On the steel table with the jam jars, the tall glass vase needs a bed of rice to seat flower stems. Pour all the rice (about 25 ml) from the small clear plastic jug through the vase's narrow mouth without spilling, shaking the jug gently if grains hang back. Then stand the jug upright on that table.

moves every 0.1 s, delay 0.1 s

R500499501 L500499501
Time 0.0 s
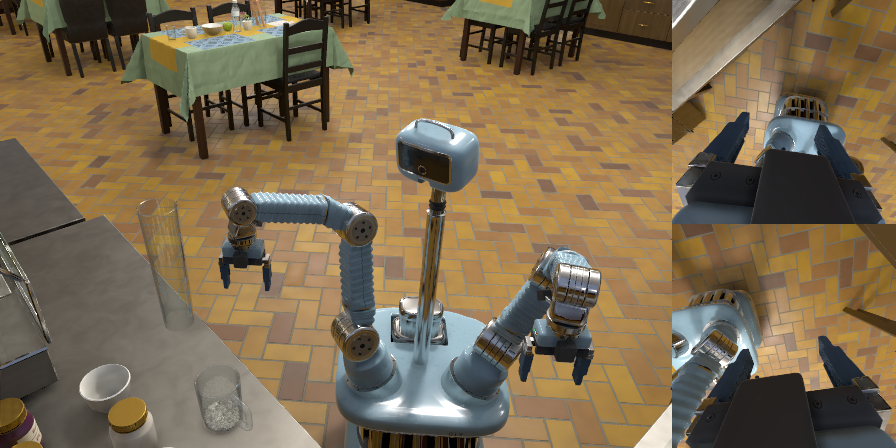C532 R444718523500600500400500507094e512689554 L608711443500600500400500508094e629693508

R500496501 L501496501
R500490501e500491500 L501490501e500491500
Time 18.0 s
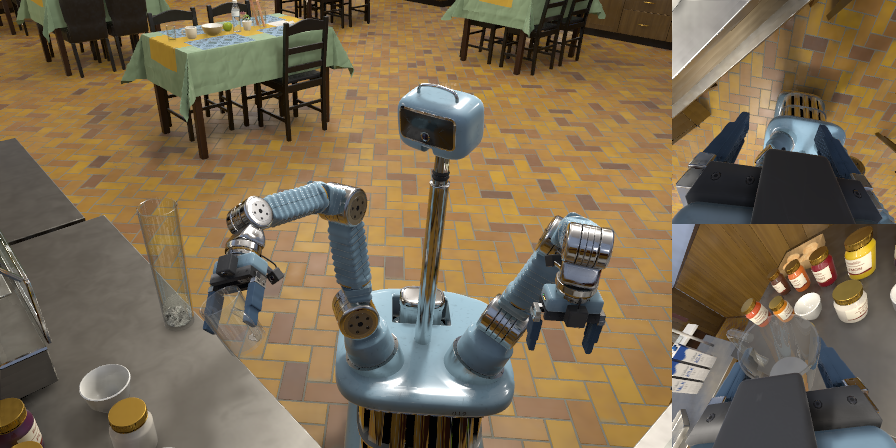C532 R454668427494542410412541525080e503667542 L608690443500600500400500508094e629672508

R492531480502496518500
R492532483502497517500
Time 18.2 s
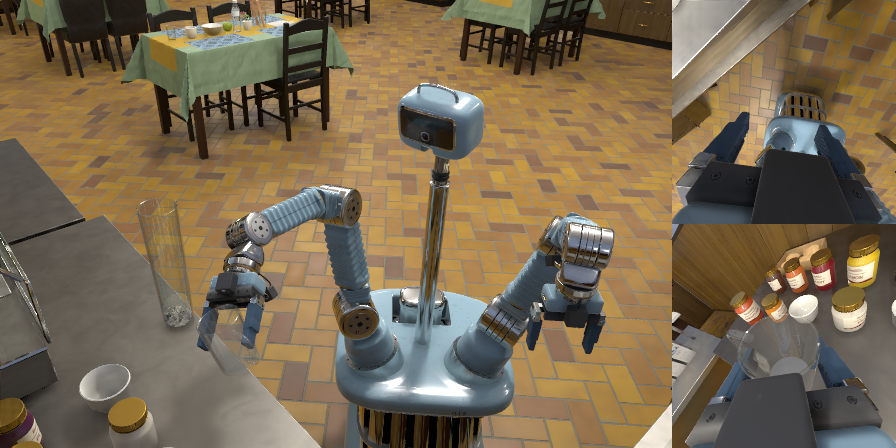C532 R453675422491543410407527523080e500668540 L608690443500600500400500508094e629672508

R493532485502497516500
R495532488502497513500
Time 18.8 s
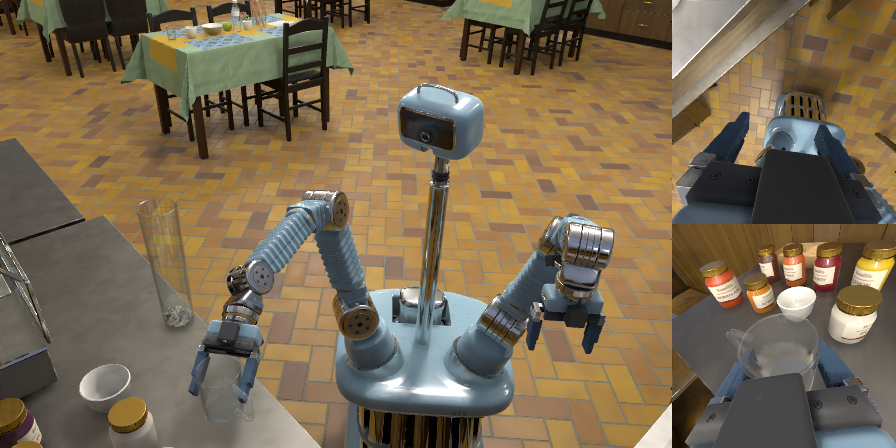C532 R449695413485542411402500517080e493670538 L608690443500600500400500508094e629672508

R500507501
hold
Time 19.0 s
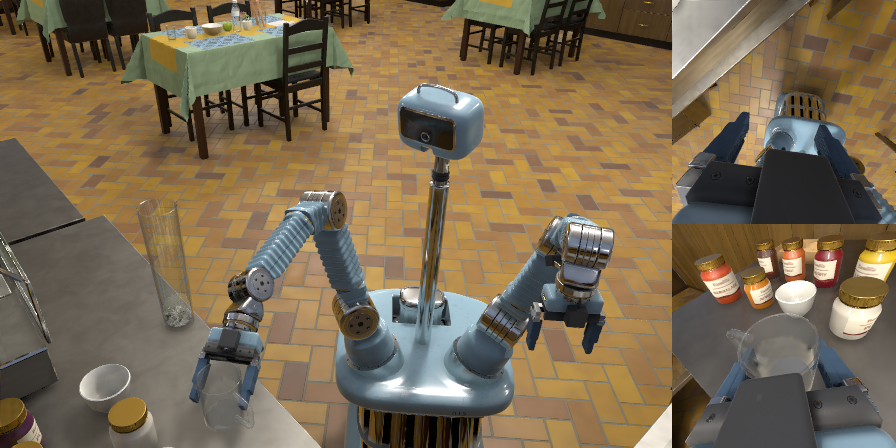C532 R449699413484542411401500517080e492670538 L608690443500600500400500508094e629672508

hold
hold
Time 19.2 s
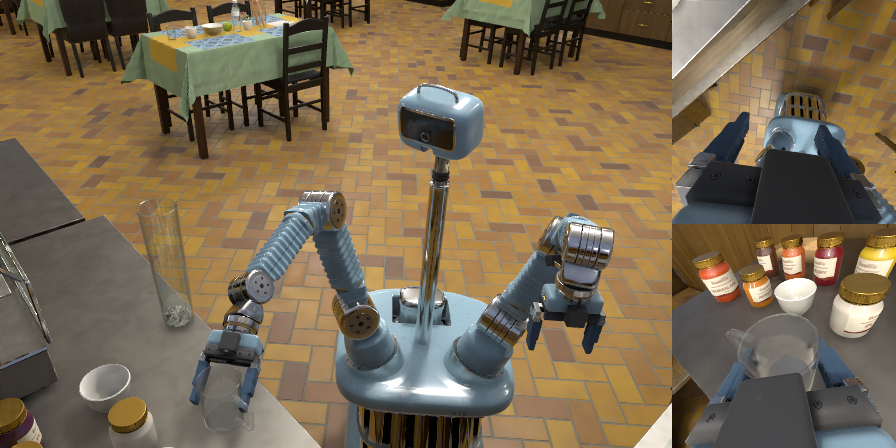C532 R449699413484542411402500517080e491670538 L608690443500600500400500508094e629672508

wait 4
R500499501500500500514
hold
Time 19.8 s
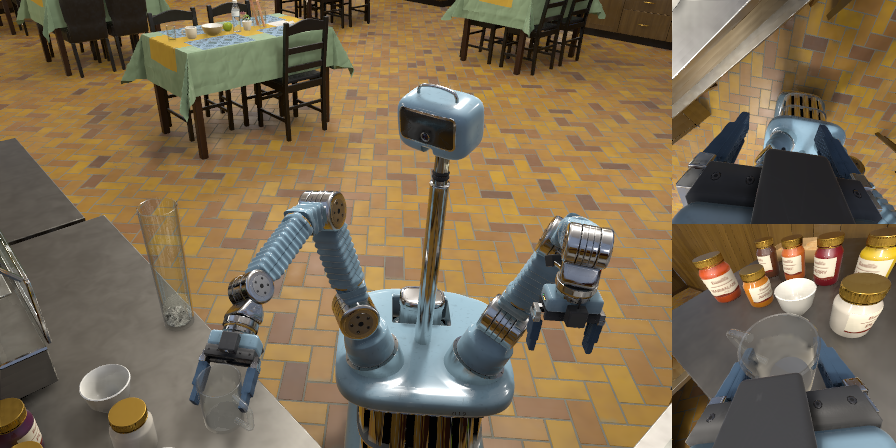C532 R449699413484542411402500517083e491670538 L608690443500600500400500508094e629672508

hold
hold
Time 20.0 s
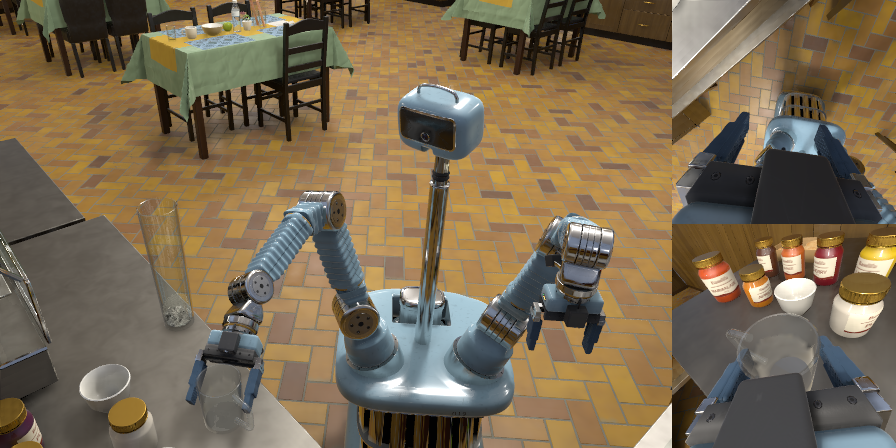C532 R449700413484542411402500517094e491670538 L608690443500600500400500508094e629672508

R501496506
R503492514
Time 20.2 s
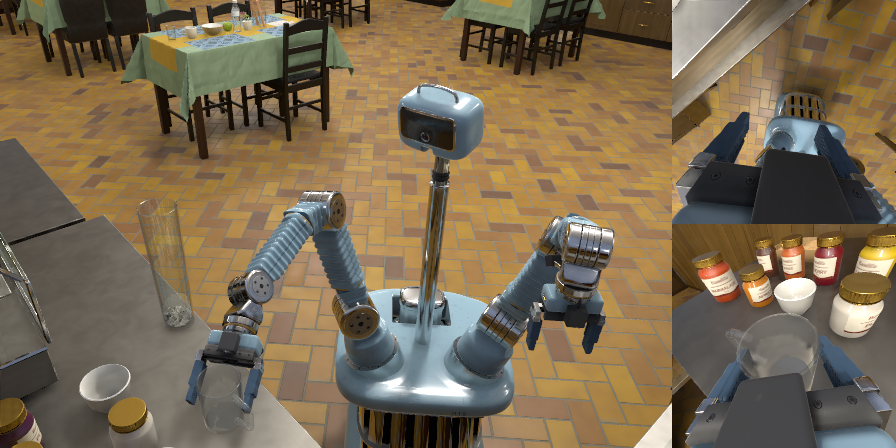C532 R449700413484542411402500517094e491670538 L608690443500600500400500508094e629672508

R505487522
R506483529
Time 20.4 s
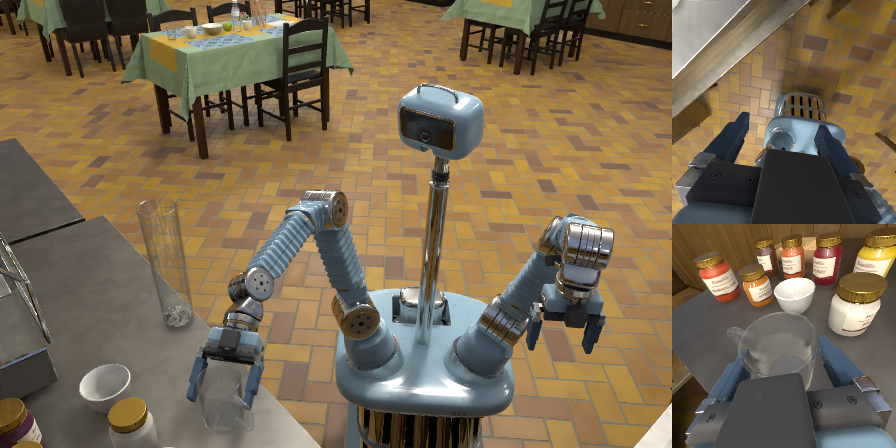C532 R450698416484542411402500517094e496669541 L608690443500600500400500508094e629672508

R507479533
R507473536e532496517
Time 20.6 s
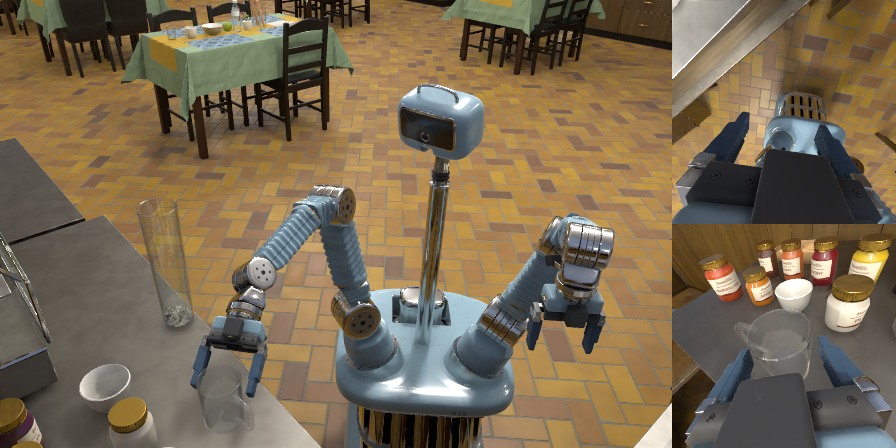C532 R450696421484542411402500517094e498668543 L608690443500600500400500508094e629672508

R507469534
R506466530
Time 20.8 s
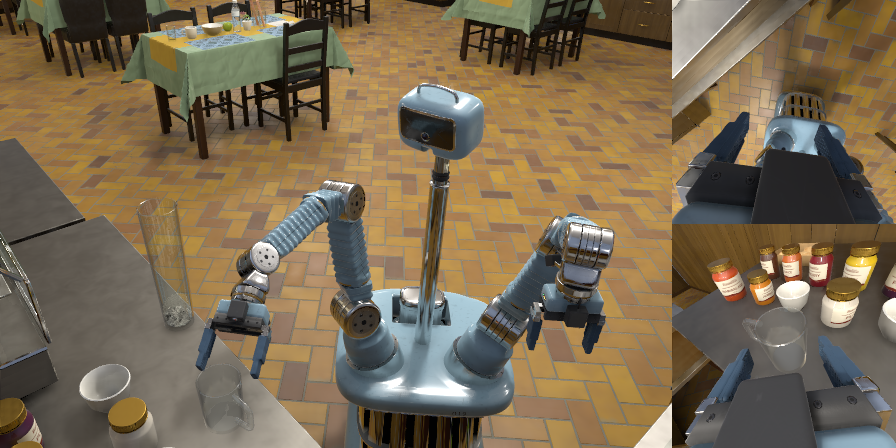C532 R452689430484542411402500517094e508667549 L608690443500600500400500508094e629672508

R505468524
R503471519
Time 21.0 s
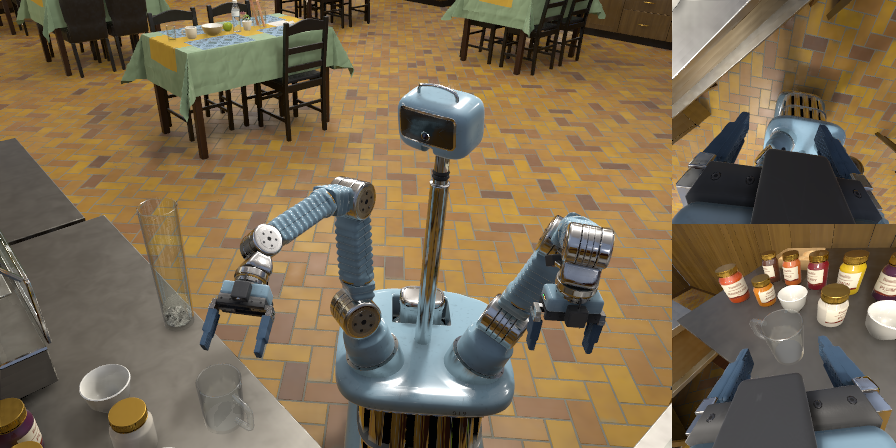C532 R453682436484542411402500517094e512667551 L608690443500600500400500508094e629672508

R502479512
R501489506
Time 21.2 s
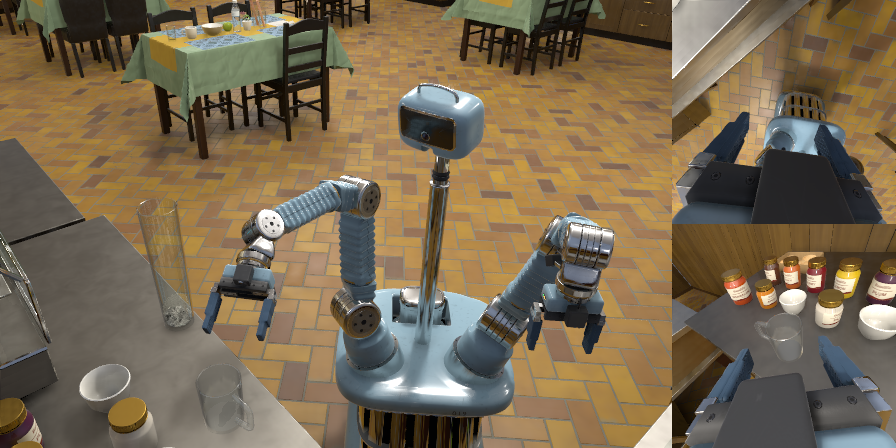C532 R454677439484542411402500517094e513667552 L608690443500600500400500508094e629672508

hold
hold
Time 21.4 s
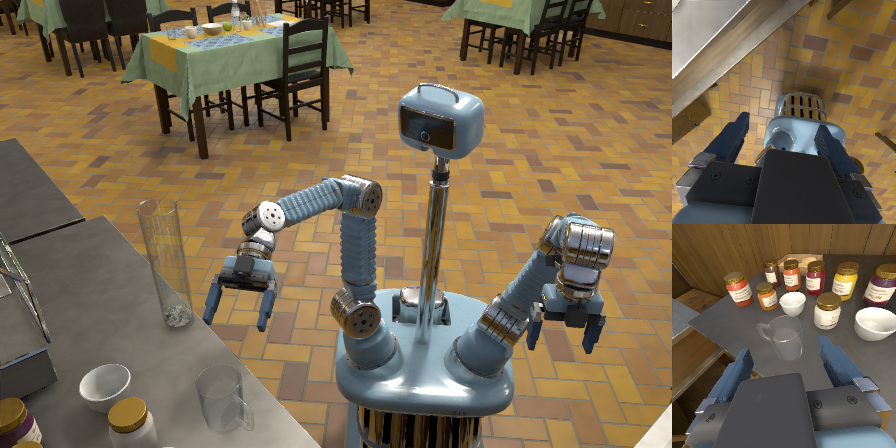C532 R454675440484542411402500517094e513667552 L608690443500600500400500508094e629672508

hold
hold
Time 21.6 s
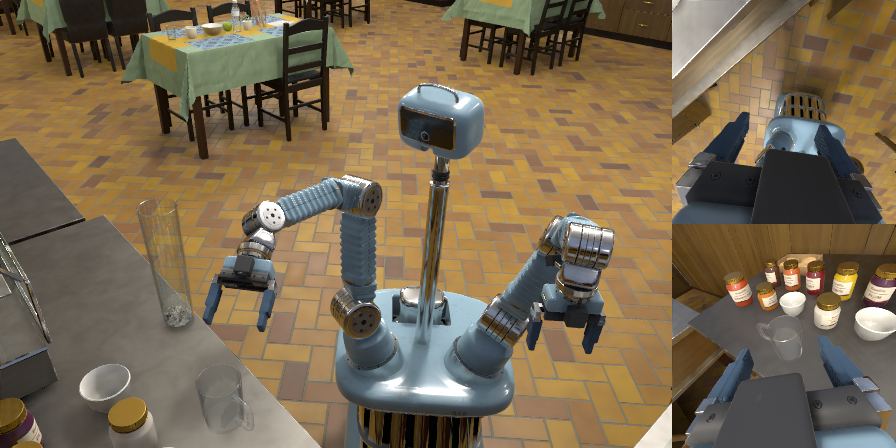C532 R454676440484542411402500517094e513667552 L608690443500600500400500508094e629672508

hold
hold
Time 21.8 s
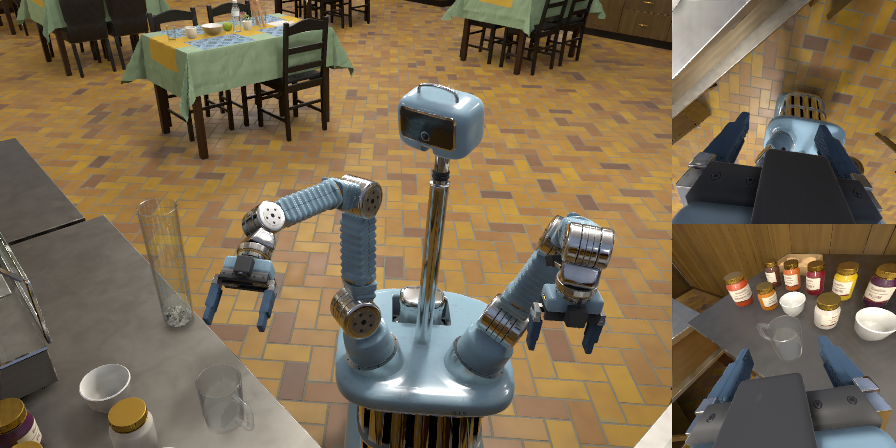C532 R454676440484542411402500517094e513667552 L608690443500600500400500508094e629672508

hold
hold
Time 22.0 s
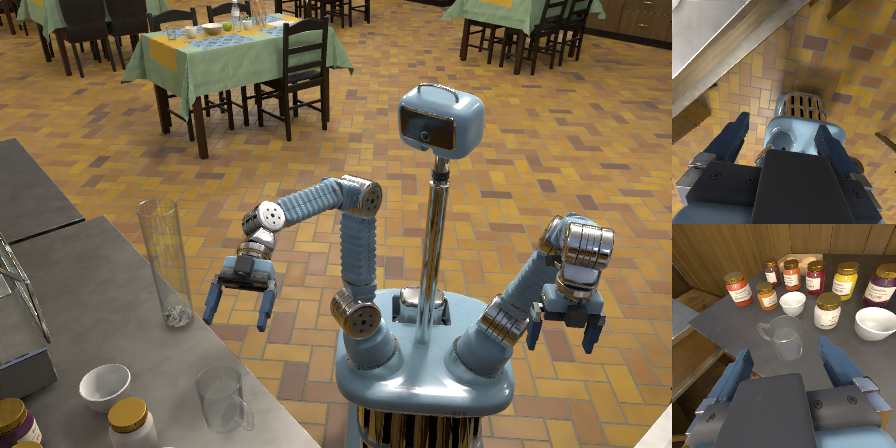C532 R454676440484542411402500517094e513667552 L608690443500600500400500508094e629672508

hold
hold
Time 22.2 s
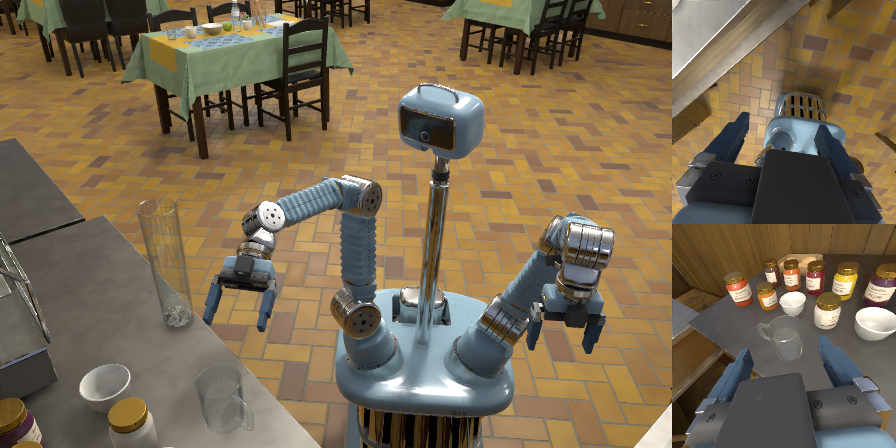C532 R454676440484542411402500517094e513667552 L608690443500600500400500508094e629672508

done
